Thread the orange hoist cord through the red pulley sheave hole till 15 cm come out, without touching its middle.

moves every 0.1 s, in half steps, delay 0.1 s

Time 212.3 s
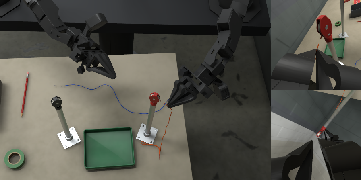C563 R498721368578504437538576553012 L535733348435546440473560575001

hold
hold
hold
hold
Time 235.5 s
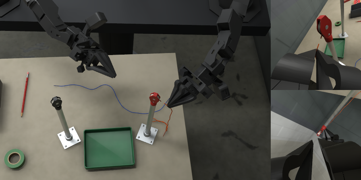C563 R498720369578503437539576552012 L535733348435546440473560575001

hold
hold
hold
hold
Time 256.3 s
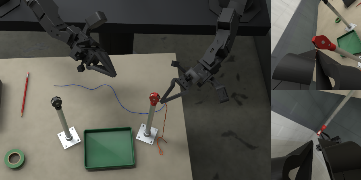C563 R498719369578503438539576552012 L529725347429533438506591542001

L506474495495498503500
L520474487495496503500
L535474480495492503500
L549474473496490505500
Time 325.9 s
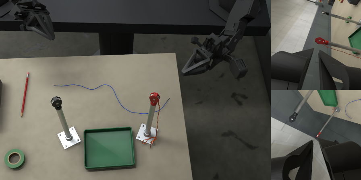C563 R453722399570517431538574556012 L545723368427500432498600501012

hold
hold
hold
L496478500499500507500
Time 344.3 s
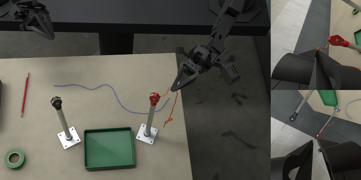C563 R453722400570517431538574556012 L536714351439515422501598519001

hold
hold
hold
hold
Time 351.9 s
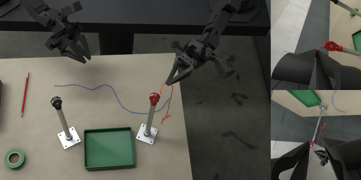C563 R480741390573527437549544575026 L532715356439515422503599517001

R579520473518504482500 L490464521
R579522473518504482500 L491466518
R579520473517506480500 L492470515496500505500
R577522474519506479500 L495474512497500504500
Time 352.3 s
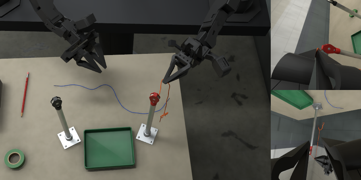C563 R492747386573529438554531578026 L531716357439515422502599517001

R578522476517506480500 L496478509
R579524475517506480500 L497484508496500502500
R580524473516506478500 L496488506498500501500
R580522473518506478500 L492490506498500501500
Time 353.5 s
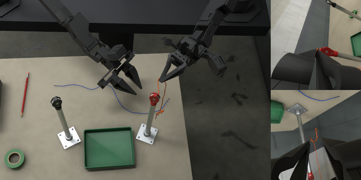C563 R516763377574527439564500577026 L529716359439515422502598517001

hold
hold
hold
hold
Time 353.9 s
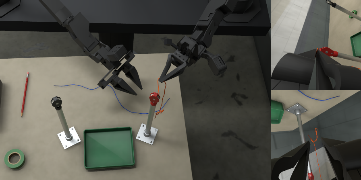C563 R517763377574526439564500577026 L529716359439515422502598517001

hold
hold
hold
hold
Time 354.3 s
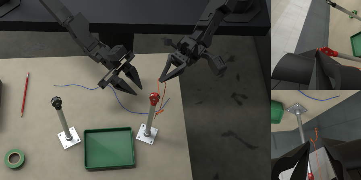C563 R517763377574526439564500577026 L529717359439515422502598517001

hold
hold
hold
hold
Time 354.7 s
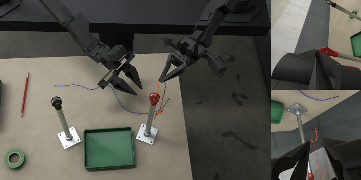C563 R517763377574526439564500577026 L529717359439515422502598517001

hold
hold
hold
hold
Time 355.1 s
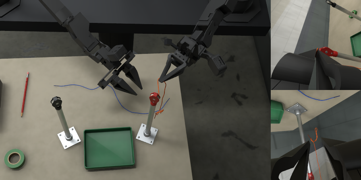C563 R517763377574526439564500577026 L529717359439515422502598517001

hold
hold
hold
hold
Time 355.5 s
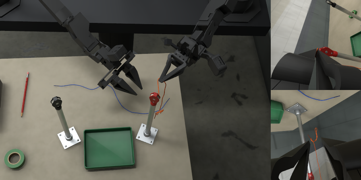C563 R517763377574526439564500577026 L529717359439515422502598517001

hold
hold
hold
hold
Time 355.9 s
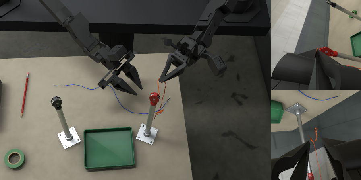C563 R517763377574526439564500577026 L529717359439515422502598518001

hold
hold
hold
hold
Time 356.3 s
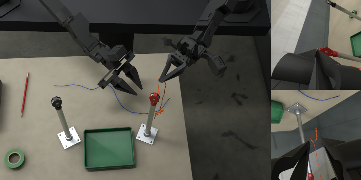C563 R517763377574526439564500577026 L529717359439515422502598518001

hold
hold
hold
hold
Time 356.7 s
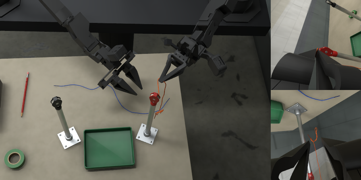C563 R517763377574526439564500577026 L529717359439515422502598518001

hold
hold
hold
hold
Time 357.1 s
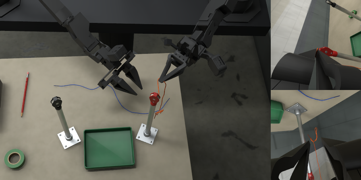C563 R517763377574526439564500577026 L529717359439515422502598518001

hold
hold
hold
hold
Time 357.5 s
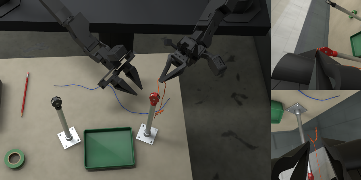C563 R517763377574526439564500577026 L529717359439515422502598518001

hold
hold
hold
hold
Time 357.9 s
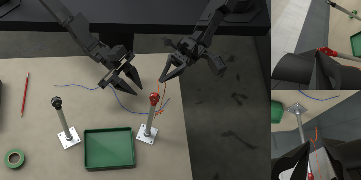C563 R517763377574526439564500577026 L529717359439515422502598518001

hold
hold
hold
hold
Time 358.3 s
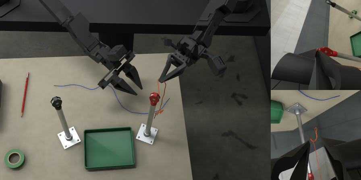C563 R517763377574526439564500577026 L529717359439515422502598518001

hold
hold
hold
hold
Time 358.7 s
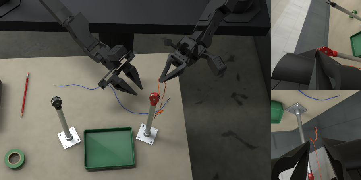C563 R517763377574526439564500577026 L529717359439515422502598518001

hold
hold
hold
hold
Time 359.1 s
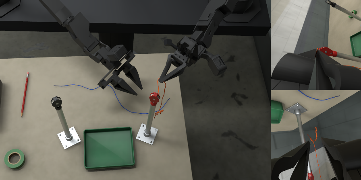C563 R517763377574526439564500577026 L529717359439515422502598518001

hold
hold
hold
hold
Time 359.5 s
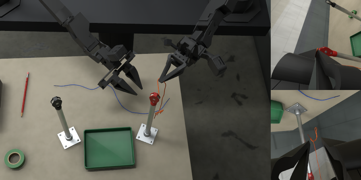C563 R517763377574526439564500577026 L529717359439515422502598518001

hold
hold
hold
hold
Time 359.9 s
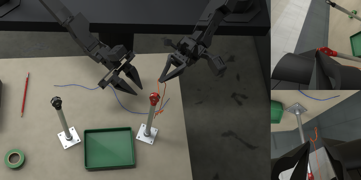C563 R517763377574526439564500577026 L529717359439515422502598518001

hold
hold
hold
hold
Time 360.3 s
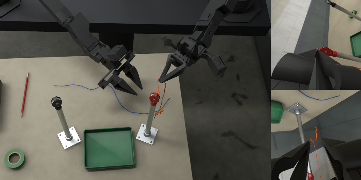C563 R517763377574526439564500577026 L529717359439515422502598518001

hold
hold
hold
hold
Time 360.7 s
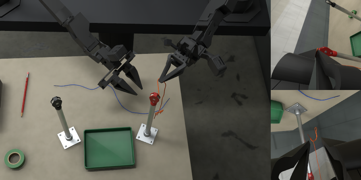C563 R517763377574526439564500577026 L529717359439515422502598518001

hold
hold
hold
hold
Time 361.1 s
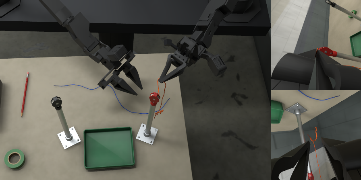C563 R517763377574526439564500577026 L529717359439515422502598518001

hold
hold
hold
hold
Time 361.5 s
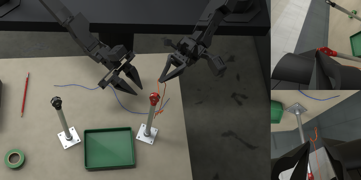C563 R517763377574526439564500577026 L529717359439515422502598518001

R506474499
hold
hold
hold
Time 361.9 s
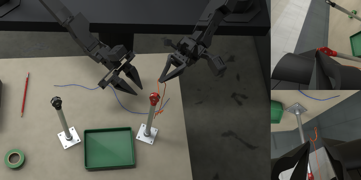C563 R517763377574526439564500577026 L529717359439515422502598518001

hold
hold
hold
R507476487493500499485
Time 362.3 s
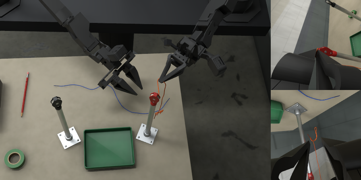C563 R517763377574526439564500577026 L529717359439516422502598518001

R510480475487500502500
R517482458478498509500
R520484443471496513500
R524484432466496517500
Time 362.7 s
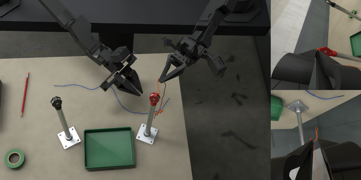C563 R519764373574526438562511578011 L529717359439516422502598518001

R525484429464496518500
R524482436468496516500
R522480451474496511500
R518476464481496507500
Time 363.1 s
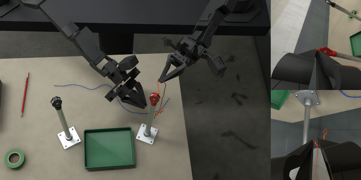C563 R522766364573524436557531576011 L529717359439516422502598518001

R513474473484498504500
R509472482489498501500
hold
hold
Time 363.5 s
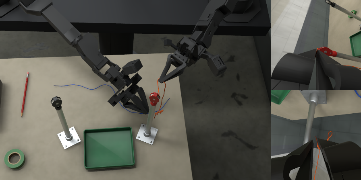C563 R524767361573523436555536575011 L529717359439516422502598518001

hold
R501470493
hold
hold
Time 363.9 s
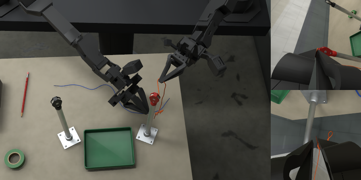C563 R524767361573523436554537575011 L529717359439516422502598518001

hold
hold
hold
hold
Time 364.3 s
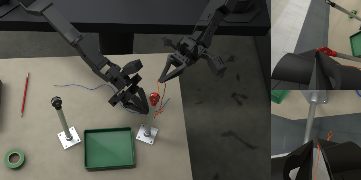C563 R524767361573523436554537575011 L529717359439516422502598518001

hold
hold
hold
hold
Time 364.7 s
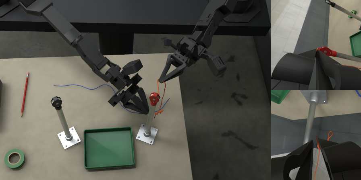C563 R524767361573523436554537575011 L529717359439516422502598518001

hold
hold
hold
hold
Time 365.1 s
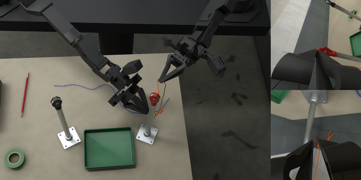C563 R524767361573523436554537575011 L529717359439516422502598518001

hold
hold
hold
hold
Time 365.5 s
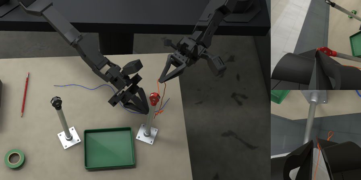C563 R524767361573523436554537575011 L529717359439516422502598518001

hold
hold
hold
hold
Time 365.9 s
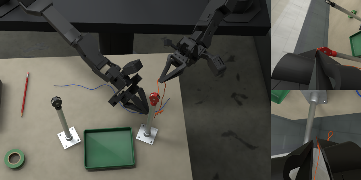C563 R524767361573523436554537575011 L529717359439516422502598518001

hold
hold
hold
hold
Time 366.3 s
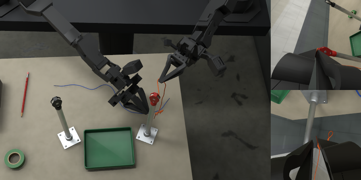C563 R524767361573523436554537575011 L529717359439516422502598518001

hold
hold
hold
hold
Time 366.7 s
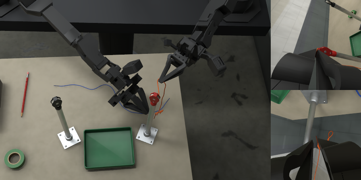C563 R524767361573523436554537575011 L529717359439516422502598518001

hold
R504470491
R508470489
R516472483
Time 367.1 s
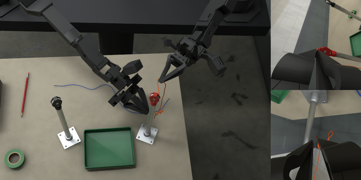C563 R524766361573523436554537575011 L529717359439516422502598518001

R521474480
R526476480
R528476484
R528474488495498496500
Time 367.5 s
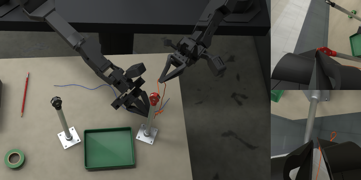C563 R526767357573523435555537575011 L529718359439516422502598518001

R527472495
R519472493
R512470494
hold
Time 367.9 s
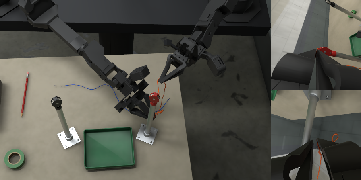C563 R529768357573523436554538575011 L529718359439516422502598518001

hold
hold
hold
hold
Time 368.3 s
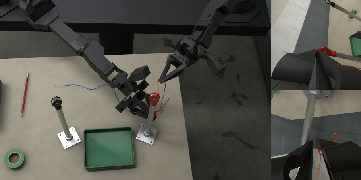C563 R530768356573523436554537575011 L529718359439516422502598518001

hold
hold
hold
hold
